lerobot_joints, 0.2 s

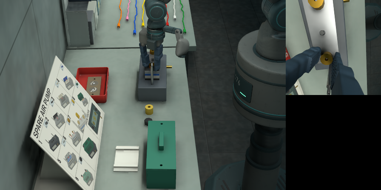R joints 12 29 119 0 32 -58, 487 -99 131, 1 0 -100, -72 70 0, 29. Torso joints 264. Camera 965 1348 1146, -22 -77 -60, -95 30 -2
{"j1.pos": 12.3, "j2.pos": 28.6, "j3.pos": 119.1, "j4.pos": 0.2, "j5.pos": 31.7, "j6.pos": -58.4, "grip.pos": 32, "t1.pos": 263.6}

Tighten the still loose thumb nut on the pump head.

{"j1.pos": 13.1, "j2.pos": 28.5, "j3.pos": 119.4, "j4.pos": -0.4, "j5.pos": 31.7, "j6.pos": -89.1, "grip.pos": 32, "t1.pos": 263.6}
